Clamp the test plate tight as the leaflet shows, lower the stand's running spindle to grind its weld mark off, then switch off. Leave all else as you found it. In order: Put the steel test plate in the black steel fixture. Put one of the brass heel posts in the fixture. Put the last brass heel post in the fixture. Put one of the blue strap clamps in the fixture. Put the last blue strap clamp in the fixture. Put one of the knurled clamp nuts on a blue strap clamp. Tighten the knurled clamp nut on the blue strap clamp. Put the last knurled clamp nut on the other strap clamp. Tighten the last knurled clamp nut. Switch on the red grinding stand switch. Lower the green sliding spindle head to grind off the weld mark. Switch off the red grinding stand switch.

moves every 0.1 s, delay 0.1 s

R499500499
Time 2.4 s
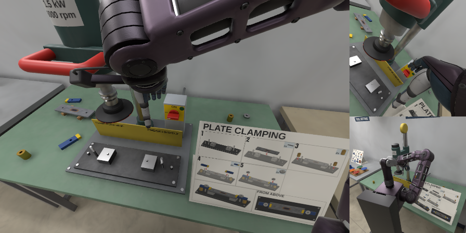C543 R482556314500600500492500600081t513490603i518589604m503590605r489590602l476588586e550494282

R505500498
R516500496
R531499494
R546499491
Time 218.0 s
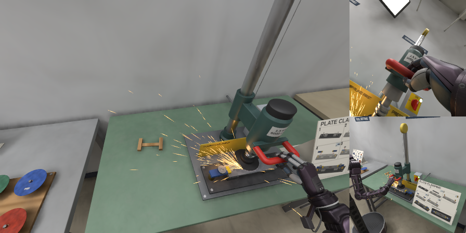C543 R589613311465542584492410542009t514540600i521563606m505558606r491536547l482535542e562627221

hold
hold
hold
hold
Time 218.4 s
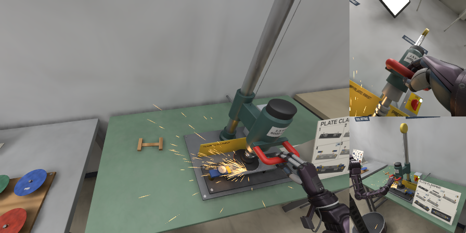C543 R589613311465542584492410542009t514540600i521563606m505558606r491536547l482535542e562627221

hold
hold
hold
hold
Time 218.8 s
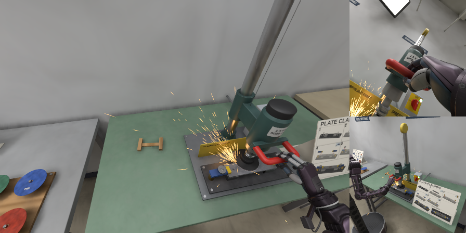C543 R589613311465542584492410542009t514540600i521563606m505558606r491536547l482535542e562627221

hold
hold
hold
hold
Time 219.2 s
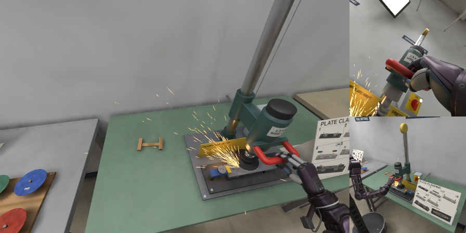C543 R589613311465542584492410542009t514540600i521563606m505558606r491536547l482535542e562627221

hold
hold
hold
hold
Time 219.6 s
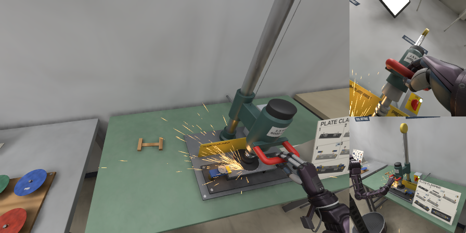C543 R589613311465542584492410542009t514540600i521563606m505558606r491536547l482535542e562627221

hold
hold
hold
hold
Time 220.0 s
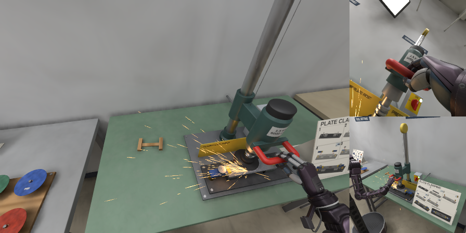C543 R589613311465542584492410542009t514540600i521563606m505558606r491536547l482535542e562627221

hold
hold
hold
hold
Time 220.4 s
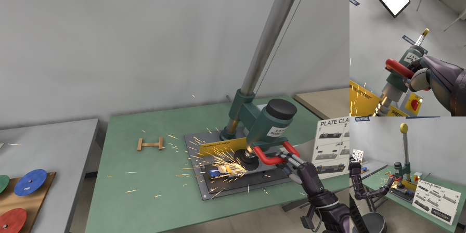C543 R589613311465542584492410542009t514540600i521563606m505558606r491536547l482535542e562627221

hold
hold
hold
hold
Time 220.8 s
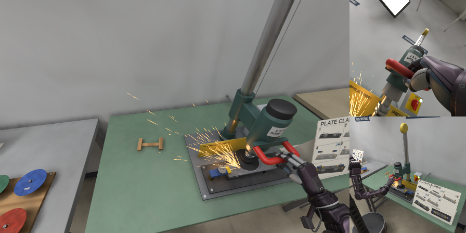C543 R589613311465542584492410542009t514540600i521563606m505558606r491536547l482535542e562627221

hold
hold
hold
hold
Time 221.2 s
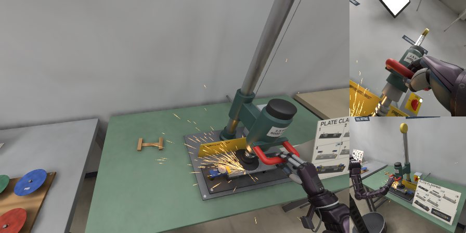C543 R589613311465542584492410542009t514540600i521563606m505558606r491536547l482535542e562627221

hold
hold
hold
hold
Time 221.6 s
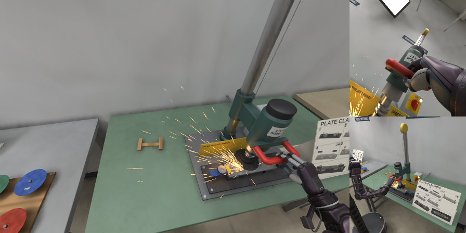C543 R589613311465542584492410542009t514540600i521563606m505558606r491536547l482535542e562627221

hold
hold
hold
hold
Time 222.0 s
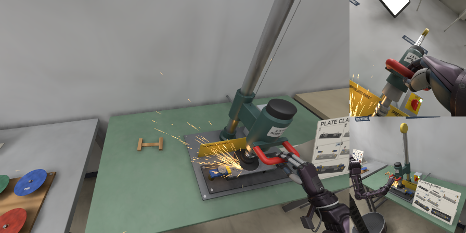C543 R589613311465542584492410542009t514540600i521563606m505558606r491536547l482535542e562627221

hold
hold
hold
hold
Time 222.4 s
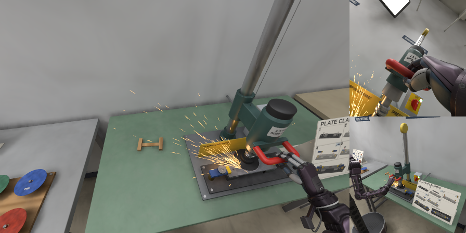C543 R589613311465542584492410542009t514540600i521563606m505558606r491536547l482535542e562627221

hold
hold
hold
hold
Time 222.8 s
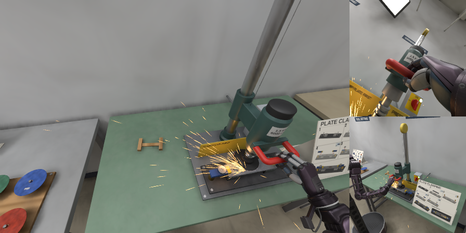C543 R589613311465542584492410542009t514540600i521563606m505558606r491536547l482535542e562627221

hold
hold
hold
hold
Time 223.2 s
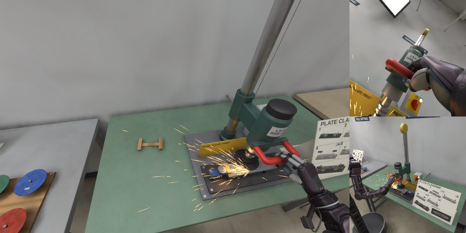C543 R589613311465542584492410542009t514540600i521563606m505558606r491536547l482535542e562627221

hold
hold
hold
hold
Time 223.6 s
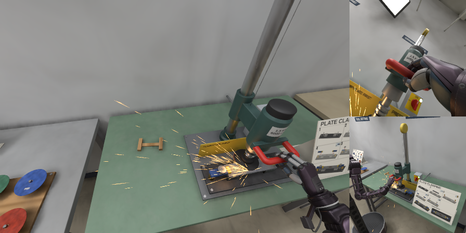C543 R589613311465542584492410542009t514540600i521563606m505558606r491536547l482535542e562627221

hold
hold
hold
hold
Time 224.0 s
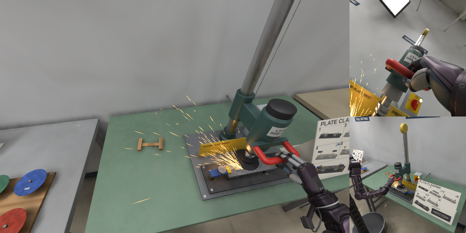C543 R589613311465542584492410542009t514540600i521563606m505558606r491536547l482535542e562627221

hold
hold
hold
hold
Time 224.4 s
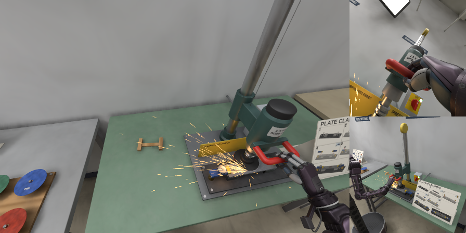C543 R589613311465542584492410542009t514540600i521563606m505558606r491536547l482535542e562627221

R500499502499500500500
R500493501499499501500
R499485500m499484493
R499473499499498501500t502516491i497481494m499486494
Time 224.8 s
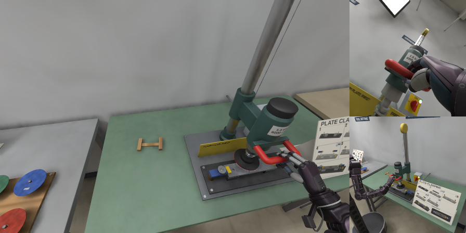C543 R588610311465543584492410543008t514537601i521560606m505556605r491536546l482535542e562627220

R499460499
R500450498t503519489i497484495m500489494
R500447498m500491496
R500445498e533481497
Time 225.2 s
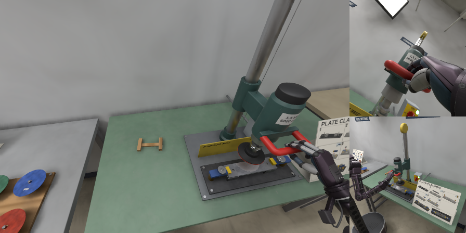C543 R588594311464544583492410544007t514535601i520557605m504553605r491536547l482535542e569624218

R500445498
R500446497
R500450496
R500458496
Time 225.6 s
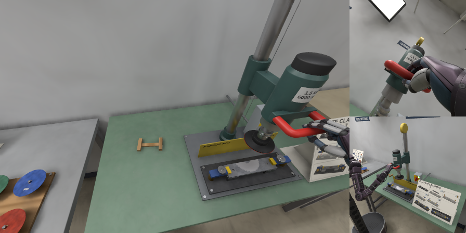C543 R588572311464544582492411544007t513535601i520557605m504553605r491536547l482535542e583615218

R500467495t503521488i498486496
R500476495
R500482495
R501488494e506493498
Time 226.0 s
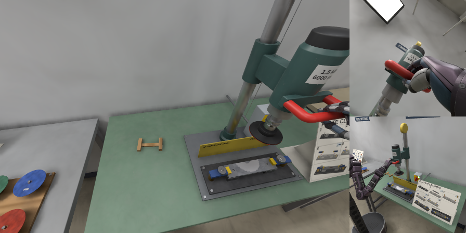C543 R588560310464544583492410544007t513536601i520558606m504554605r491537547l482535542e592608219

R501492493
R501495493
hold
R501496493
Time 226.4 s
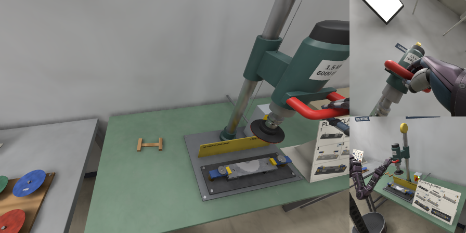C543 R588558310464544582492411544007t513536601i520558606m504554605r491537547l482535542e594605218

hold
hold
hold
hold
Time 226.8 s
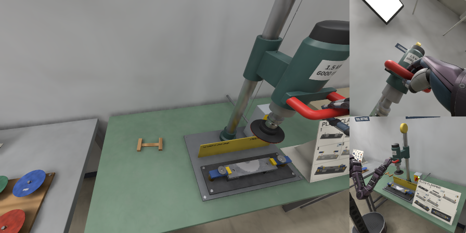C543 R588558310464544582492411544007t513536601i520558606m504554605r491537547l482535542e594605218

hold
hold
hold
Rt503522487i499485496m500491496
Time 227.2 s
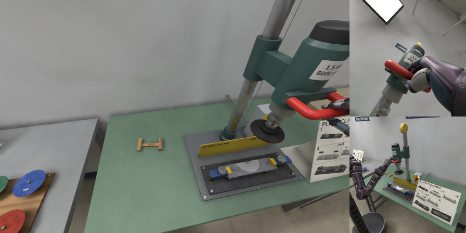C543 R588558310464544582492411544007t513536601i520558606m504554605r491537547l482535542e594605218

hold
hold
hold
hold
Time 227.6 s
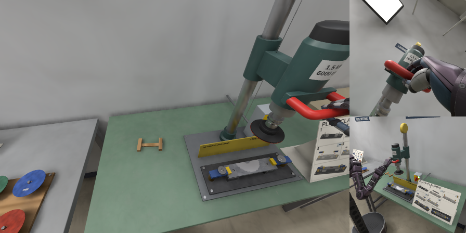C543 R588558310464544582492411544007t513536601i521558606m504554605r491537547l482535542e594605218

hold
hold
R499499496500500500500
hold
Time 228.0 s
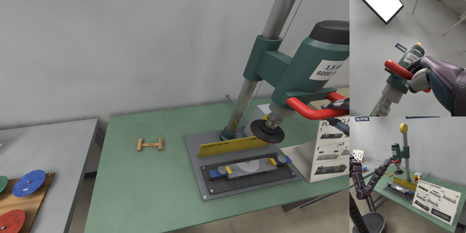C543 R588558310464544582492411544007t513536601i521558606m504554605r491537547l482535542e594605218

hold
hold
R499499498500500500500
hold
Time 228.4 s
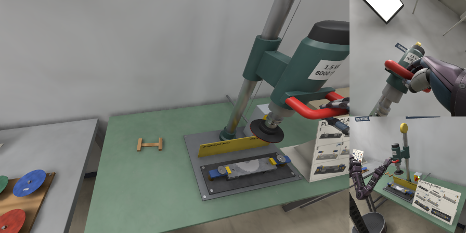C543 R588558310464544582492411544007t513536601i521558606m504554605r491537547l482535542e594605218

hold
Rt504522486m501492496
hold
R499499499500500500500
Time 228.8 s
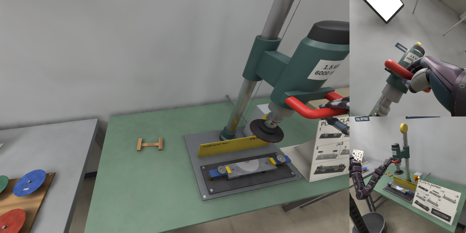C543 R588558311465544582492411545007t513536601i521558606m505554605r491537547l482535542e594605219

hold
hold
hold
Rt502514492i499491498m499495498
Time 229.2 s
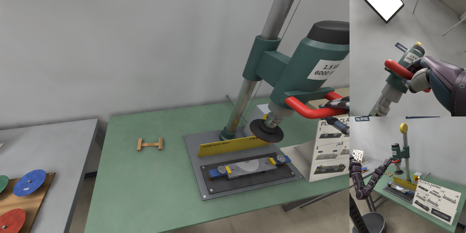C543 R588558311465545583492411545007t514536601i521557606m506554605r491536547l482535542e594605219

Rt500503499i500499500m500499500
Rt500498500i500502500m500502500
Rt500497500i500504500m501504500
Rt500490501i500507499m500507499r500499501l500500501
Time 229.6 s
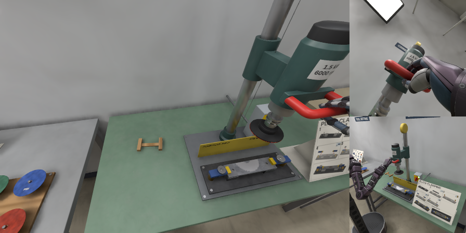C543 R588558311465545582492411545011t513534601i521560606m505556606r491537547l482535542e594605219

Rt499481502i499510499m500511499r500500503l500499503
Ri499505499m500511499r500499504l500498505
Rt499489502i499499500m500504500r500497504l500499503
R498500501t500496501m500499500r500498504
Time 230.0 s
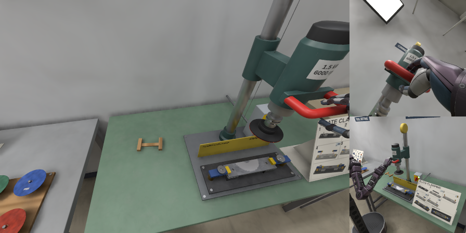C543 R588558311465544582492411545038t513517603i520568605m506567605r491536551l481533546e594605219

Rm500497501r500499504l501499502
R501498496t500496500i500502500m500501500l501499503
R507493484501499501500m500502500
R513495472501501503500r500500501
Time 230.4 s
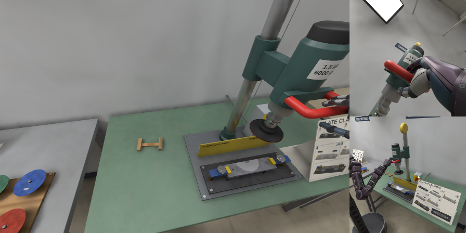C543 R589557309464544582492411544040t512513604i520566605m506566605r492534555l482532549e594605219

R519510464499504507500l500500501
R523528467497507511500
R523544482495510516500
R521552501494512520500t500505500i500495500m500495500e467519485
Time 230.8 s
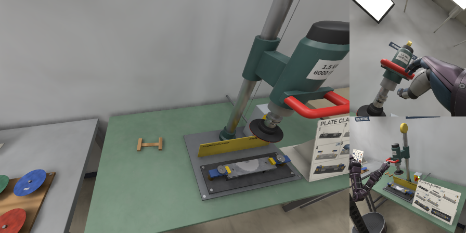C543 R597564296465541584506411546044t512511604i520567605m506567605r492534556l482532550e585611213

R520554518494511522500e476514494
R519551529494510523500t500505500i500495500e486511504
R518547536493509523500t500504500i500496500m500496500
R518545540492508524500t500503500i500497500
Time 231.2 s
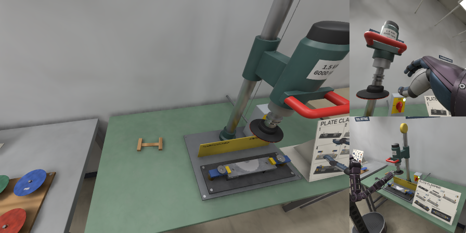C543 R606585304465537586541423549034t512516604i520562605m506562605r492534556l482532550e575618210

R517543542491506524500t501504500
R517542543490504524500t500501500
R517541544489502524500t501505500i500497500m500497500
R517541545488501524500t500500501i500499500m500500501
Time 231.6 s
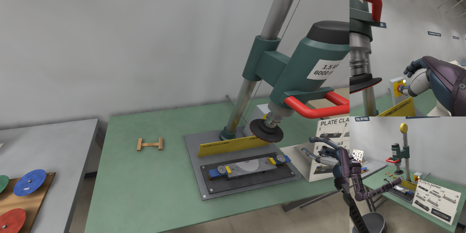C543 R613603321458534584567449554028t513519604i520560605m506560605r492534556l482532550e578618218

R516541546487500524500
R515539547487499522500t500498500i500501500m500501500
R512534550487499520500i500501500
R509528549489500517500
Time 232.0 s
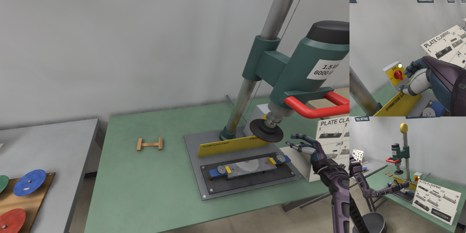C543 R619620340445531578578484561027t513519605i520559605m506559605r492534556l482532550e586615234

R505519544492500510500
R501511535496500504500
R499504525
R498501516
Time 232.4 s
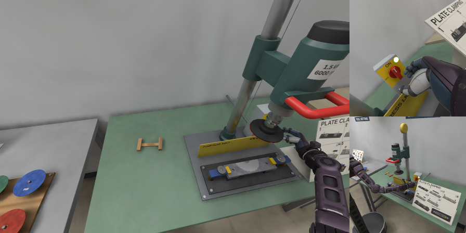C543 R621628356440530574578500562028t513519604i520559605m506559605r492534556l482532550e588611254

R499499507
R499499503
R499498501
hold
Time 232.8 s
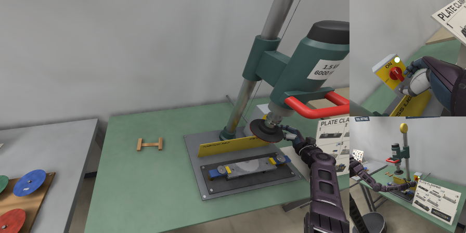C543 R621629360441531574578500562028t513519604i520559605m506559605r492534556l482532550e588610260

hold
R499499499
hold
R499499499
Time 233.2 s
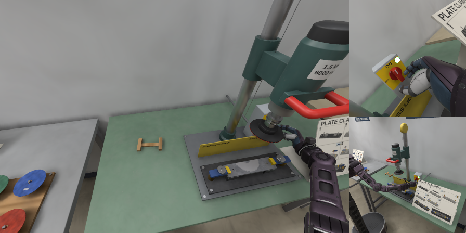C543 R621629360441531575578500562028t513519604i520559605m506559605r492534556l482532550e588609260

R499498498
hold
hold
R499499499
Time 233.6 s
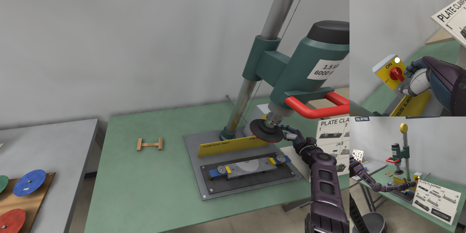C543 R621628360441531575578500562028t513519604i520559605m506559605r492534556l482532550e588610259

hold
hold
R498499505
R496499512t500502500i500498500m500498500
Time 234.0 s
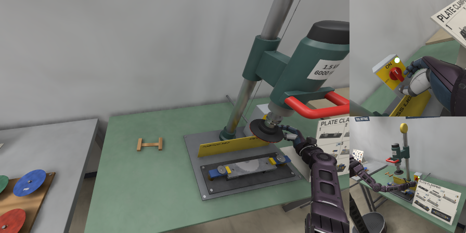C543 R621628360441531575578500562028t513519604i520559605m506559605r492534556l482532550e588610259

R495499516t500504500
R495499517t500501500i500499500m500499500
R496499514t500503500i500498500m500498500
R497499509t501511497i499494498m500494498r500500498l500501499
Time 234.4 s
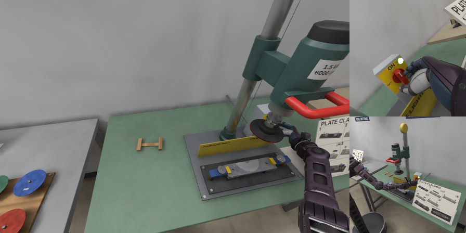C543 R620628366441531574578500562024t513521604i520558605m505558605r492534556l482532550e587608266

Rt500504500i500495500m500495500r501500500l501500500
Rt499502500i500501500m500496500r500500501
R498499499t499495501m500497501r500500501l500500501
Rt500504499i500497499m500498499
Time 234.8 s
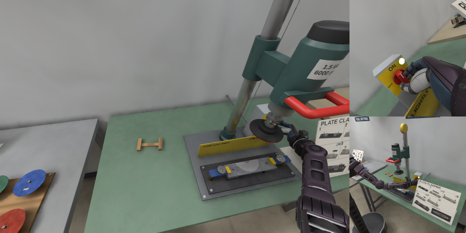C543 R619628368441531575578500562016t513526604i520556605m506553605r492534556l483533550e586607268

Rt501513496i499492498m499494497r500500498l500500498
Rt501507498i500496499m500497498r500500497
Rt501505499i499496500m500496499
Rt501506498r500500498l500501498
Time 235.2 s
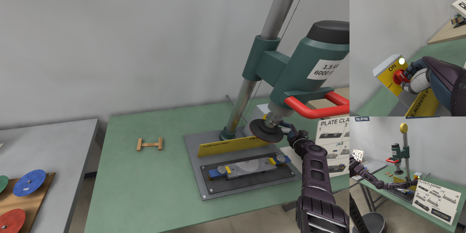C543 R619628368441531575578500562013t513528603i520554605m505553605r492534554l482533548e586607268

R498499500501500495500t501507498i499495499m500495498r500501498
R497498500502500488500t501509497i499493498m499494497
R496498500504500478500t501511497m499493498l500500499
R496497500506500469500t500512497i500492498r500500499
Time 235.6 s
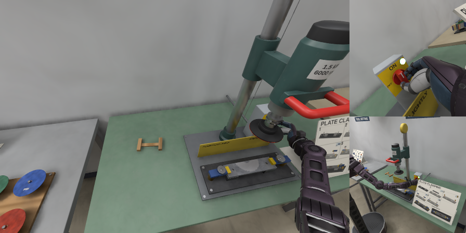C543 R620628368445536575578490562012t513528603i519554605m505552604r492535552l482534547e586607268

R495497500507500464500t500513496
R494498500507500462500t499514495i499490497m500496498r500500499
R494498500507499461500t497515494i499488496r500501499l500501499
R493498501507499460500
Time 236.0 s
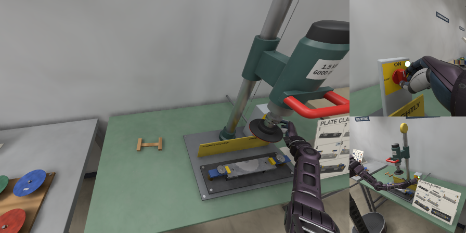C543 R619628368468552579562448559011t517529603i519556606m505548604r492534551l482533546e581612267

R493499501508499461500t495516494i499486495r500501499
R493500501508499462500
R493501501507500464500t501512496i500490497m500495498
R494502502506500467500t502505499i500494499m500497499
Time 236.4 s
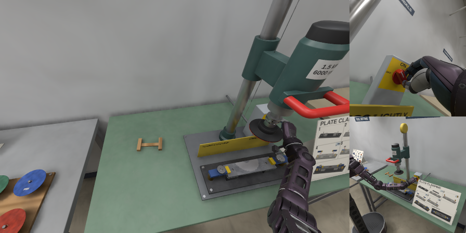C543 R620627368497553585524418552007t511532602i519554605m505550604r492536550l482534545e573616270

R494503502504499472500t503500500i500497499m500499500r500499501
R495503502503499478500l501500501
R496504502502500487500t503498501i500499500m501500500l500500501
R497503502501500495500t502494501i500501500m501503500r500499502
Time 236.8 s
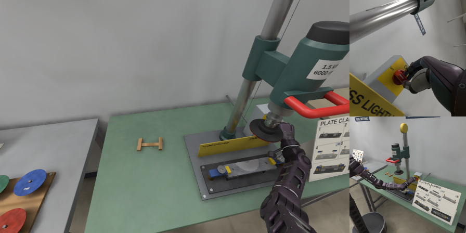C543 R619627368515545588493412546007t511532602i519553605m505551605r492535550l482534546e571616273

Rt502490502i500504500m500506500r500499504l500500501
Rt502489502m500506501l501498503
Rt501492501i501503500
Rt500497500r500500502
